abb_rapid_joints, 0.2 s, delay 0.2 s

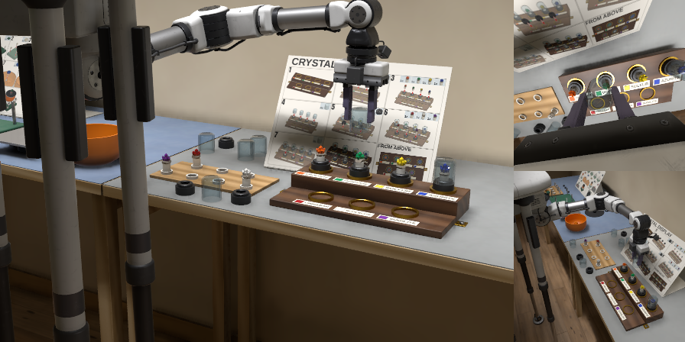R joints 25 100 85 79 82 97 91, 492 -534 980, 0 0 -100, -26 -96 0, 43. Torso joints 614. Base. Camera -1150 -721 1355, 93 24 -29, 25 -97 0
MoveAbsJ [24.6,99.5,85.0,79.2,81.6,96.6,90.6], vmax, fine, tool0;
g_MoveTo 43.0;
Set_torso [613.9];
Set_base [0.0,0.0,0.0];

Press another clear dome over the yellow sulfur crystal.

MoveAbsJ [40.6,99.2,87.5,60.2,83.2,96.2,93.8], vmax, fine, tool0;
g_MoveTo 34.2;
Set_base [-0.1,-0.1,0.0];
